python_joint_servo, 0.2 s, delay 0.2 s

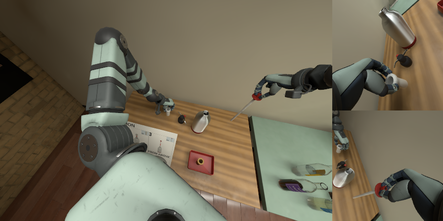R joints 139 20 45 88 24 -31 -53, 562 -53 440, 0 0 -100, 65 76 0, 5, tips 13 29 105, 20 48 105, 5 46 105, -9 36 46. L joints 125 40 -8 117 -20 13 -72, 432 295 137, -1 1 -100, -87 49 2, 30, tips 13 -17 104, 18 -58 105, 3 -61 105, -11 -54 102. Torso joints 815. Base. Head 40 58. Camera 108 47 774, 41 34 -85, 64 -77 0
right.servo_j([2.431, 0.344, 0.778, 1.533, 0.419, -0.539, -0.917])
right.gripper.move(0.005)
right.move_thumb(0.013, 0.029, 0.105)
right.move_index(0.020, 0.048, 0.105)
right.move_middle(0.005, 0.046, 0.105)
right.move_ring(-0.009, 0.036, 0.046)
left.servo_j([2.179, 0.691, -0.147, 2.040, -0.349, 0.235, -1.250])
left.gripper.move(0.030)
left.move_thumb(0.013, -0.017, 0.104)
left.move_index(0.018, -0.058, 0.105)
left.move_middle(0.003, -0.061, 0.105)
left.move_ring(-0.011, -0.054, 0.102)
torso.move(0.815)
base.move(0.000, 0.000, 0.000)
head.move(0.695, 1.005)

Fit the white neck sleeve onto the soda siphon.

right.servo_j([2.431, 0.344, 0.779, 1.534, 0.420, -0.538, -0.916])
right.gripper.move(0.000)
right.move_thumb(0.014, 0.043, 0.100)
right.move_index(0.018, 0.038, 0.101)
right.move_middle(0.005, 0.043, 0.103)
right.move_ring(-0.009, 0.036, 0.047)
left.servo_j([2.384, 0.491, -0.045, 2.143, -0.176, 0.217, -0.965])
left.gripper.move(0.015)
left.move_thumb(0.013, -0.030, 0.101)
left.move_index(0.017, -0.051, 0.104)
left.move_middle(0.003, -0.055, 0.103)
left.move_ring(-0.011, -0.053, 0.102)
head.move(0.692, 1.004)
